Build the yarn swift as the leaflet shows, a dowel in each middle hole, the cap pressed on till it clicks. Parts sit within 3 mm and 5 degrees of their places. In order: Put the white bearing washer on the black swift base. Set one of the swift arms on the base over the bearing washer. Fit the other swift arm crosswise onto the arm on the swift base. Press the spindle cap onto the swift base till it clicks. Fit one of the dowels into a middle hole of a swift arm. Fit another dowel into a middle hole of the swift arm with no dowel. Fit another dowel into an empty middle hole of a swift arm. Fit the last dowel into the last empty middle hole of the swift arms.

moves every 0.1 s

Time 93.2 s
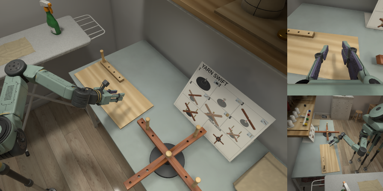C553 R462716415554563556574498432041e349678418

R472493547501497500500e455499489
R473493547501497501500e461496488
R472493547500497501500e464499487
R473493546500497500500e468502487
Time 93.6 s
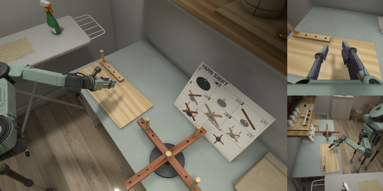C553 R451713433551563558576499435041e331678413

R473493547500496500500e471501488
R473494546500497500500e476500488
R473495546501497500500e480501489
R473497546501497500500e483501490
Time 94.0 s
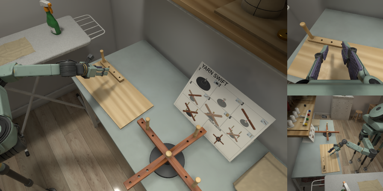C553 R438710455548563561579499439041e320679408

R472499547500496500500
R472502548500496501500
R473505547500497501500
R479510544500497500500
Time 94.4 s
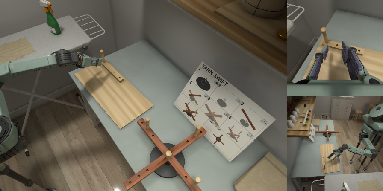C553 R427711476544564563582500443041e315680405

R485514543
R497517534501499500500
R504515523501499500500
R505510511
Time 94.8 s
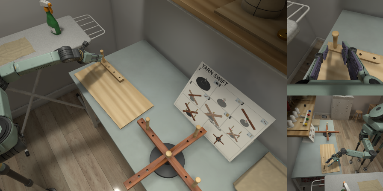C553 R425718489543563564583500444041e318685407

R503504503
hold
hold
hold
hold
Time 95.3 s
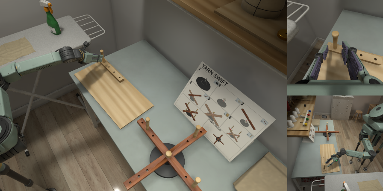C553 R425718489543563564583500444041e319685408

R505506506
R509513513
R513518517e516504509
R512518518e518506509
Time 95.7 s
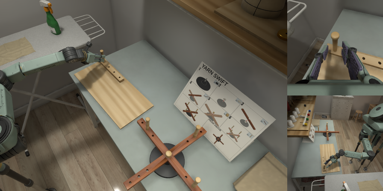C553 R429723493543563564583500444041e323687410

R511514516
R509513513
R505507507
hold
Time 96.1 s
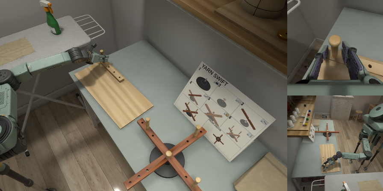C553 R433728499543563564583500444041e329690412

hold
R499499500500500500460
hold
R500500500
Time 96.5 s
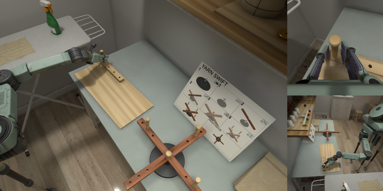C553 R432728499543563564583500444035e329690412

hold
hold
hold
hold
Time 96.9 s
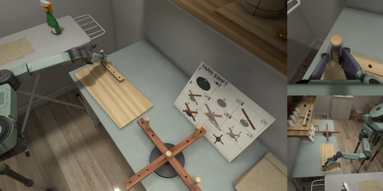C553 R433728499543563564583500444016e329690412

hold
hold
hold
R500486500
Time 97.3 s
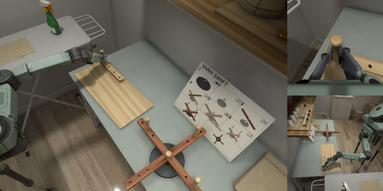C553 R432728499543563564583500444015e329690412

R501472497
R505466484500501500500
R510471468500503500500
R514480457500504500500
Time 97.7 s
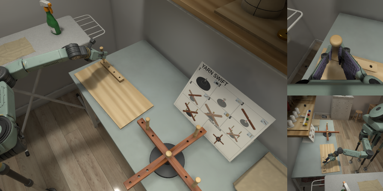C553 R435715490545563563582500442015e327684412

R516487451500504500500
R516492449500504500500e495491497
R516493448499505500500e498491498
R517493447499505500500e499492499
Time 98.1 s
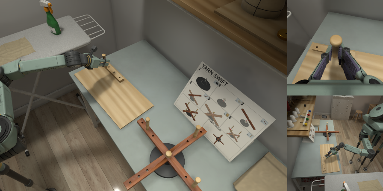C553 R442711468549563560578500437015e324680410

R517495448499504500500e501492500
R517496448500504500500e506494502
R517496448500505500500e508495503
R518495447499505500500
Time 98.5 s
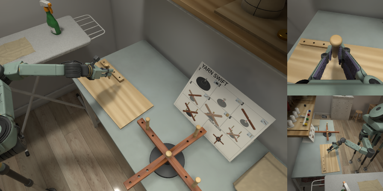C553 R449709446553563557574500433015e326677411

R517495448499505500500
R517496447499505500500
R517496448500505500500
R517496448500505500500e524489507
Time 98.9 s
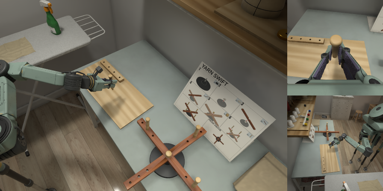C553 R456707423556563553569499428015e333675413

R517497448499504500500e529487507
R517497447499504500500
R516496449500505500500
R516496448500505500500
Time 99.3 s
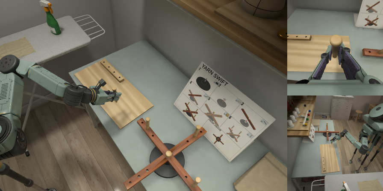C553 R463705401560563549564499423015e347670416

R516496448499504500500
R517497447499505500500
R517497449500505500500
R516497449500505500500e550484494
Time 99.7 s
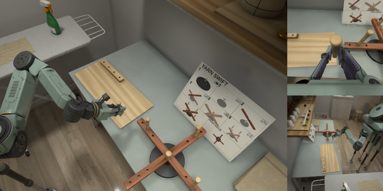C553 R470704378563563545559499419015e367665417

R517497447499505500500
R516497449499504500500
R516497449500504500500
R516498449500505500500
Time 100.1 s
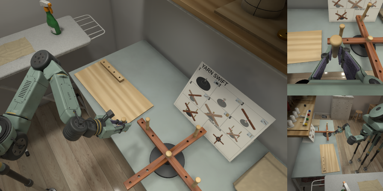C553 R477703356566563541554499416015e390658411

R516498448500505499500
R517498447499505499500
R517499447499505500500
R516500449500505500500
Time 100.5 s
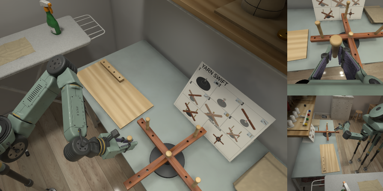C553 R485702334569563536548498412015e412655399

R516501448500505500500
R516502449500504500500
R515504451499504500500
R510512466499503499500
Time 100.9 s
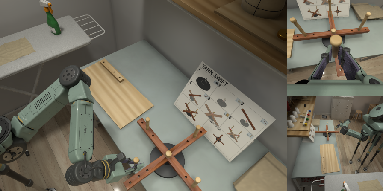C553 R491703312571563532543498410015e430653383

R505518482499502499500
R502519493
R500516498500501500500
R500509500
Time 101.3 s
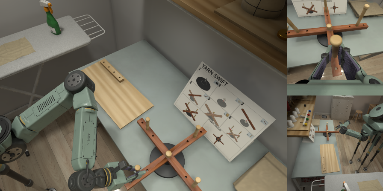C553 R492711310572563531541497409015e434657379

hold
hold
hold
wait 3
R502502502
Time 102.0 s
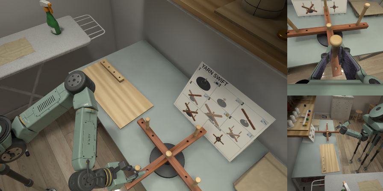C553 R492711310572563530541497409015e434657379

R503505503500500501500
R502505502
R501504501500501500500
R500504500500506500500
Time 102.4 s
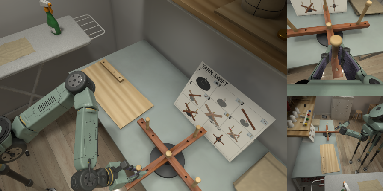C553 R493713310571563530541497409015e434658380

R500504500500511500500
R500504500500513500500
R500504500500511500500
R500503500500507500500
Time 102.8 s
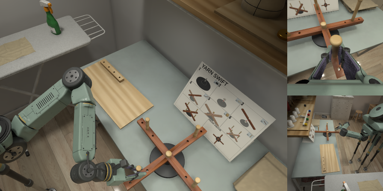C553 R493715310575563518526498403015e429659386

R500501500
hold
hold
hold
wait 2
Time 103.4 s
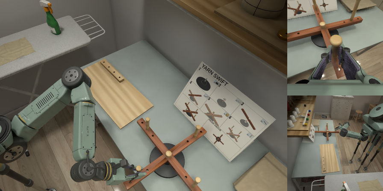C553 R493715310576563516523498403015e428660387

R500503500500507500500
R500506500500515500500
R500508500499519500500e475506527
R500507500499519500500
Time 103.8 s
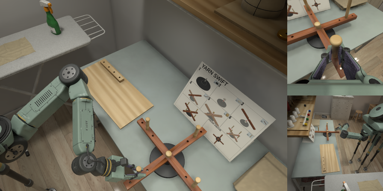C553 R493717310577563503506498400015e422661394

R500506499500519500500
R500505500500519500500
R500503500500519500500
R500501500500519500500
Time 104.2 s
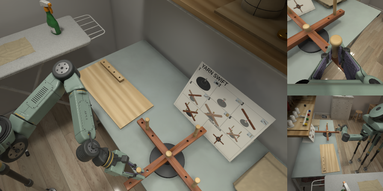C553 R493719310575563481478498403015e412664403

R500499500499518500500e477496512
R500499500499516500500
R500499500500509500500
hold
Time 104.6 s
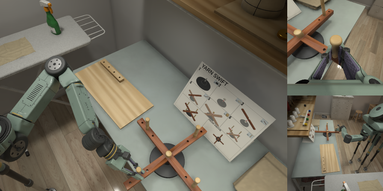C553 R493719310569563465458497410015e404663407

hold
hold
R500500500500500500521
hold
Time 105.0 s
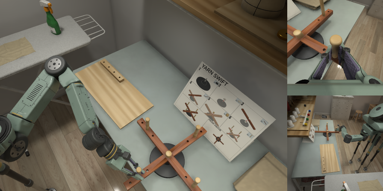C553 R493719310569564465457497410018e404662407

hold
hold
hold
hold
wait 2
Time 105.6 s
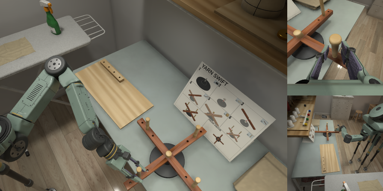C553 R493719310569564465457497410036e404662407

R490491505
R479480510
R472469514e463491513
R471461515e459494513
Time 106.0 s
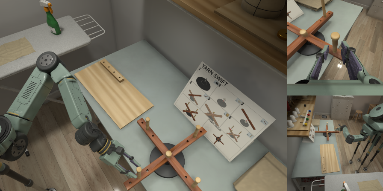C553 R486711313569563466457497410036e395659410

R474455514e463500512
R479452511e470496507
R484459507500501500500
R489469505
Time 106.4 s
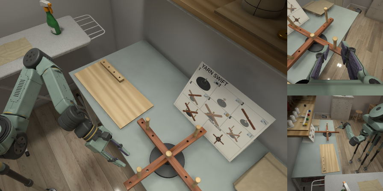C553 R476692318569563465457497410036e381657413

R495483502
R499494501
hold
hold
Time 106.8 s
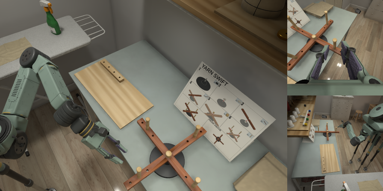C553 R475688319569563465457497410036e379656413

hold
hold
hold
hold
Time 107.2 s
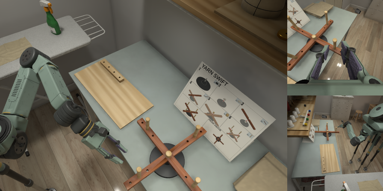C553 R475688319569563465457497410036e379656413

hold
hold
hold
hold
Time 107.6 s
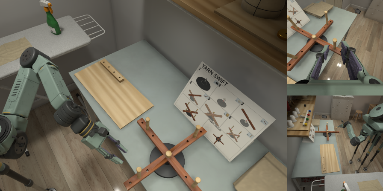C553 R475688319569563465457497410036e379656413

done
